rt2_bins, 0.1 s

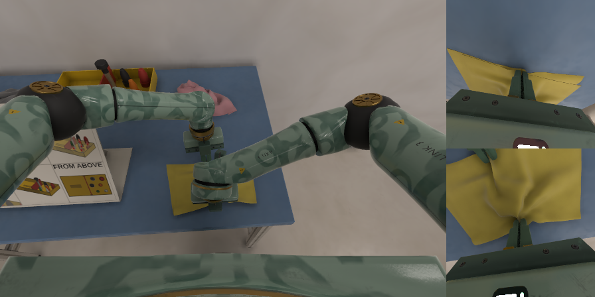R 303 21 23, 15 0 -99, 6 -100 0, 2. L 429 53 16, -23 -4 -97, 16 -99 0, 3. Base. Head 0 57. Camera 110 0 593, 54 0 -84, 0 -100 0

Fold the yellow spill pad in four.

0 128 128 130 128 128 128 255 128 128 130 128 128 128 243 128 128 128 128 128
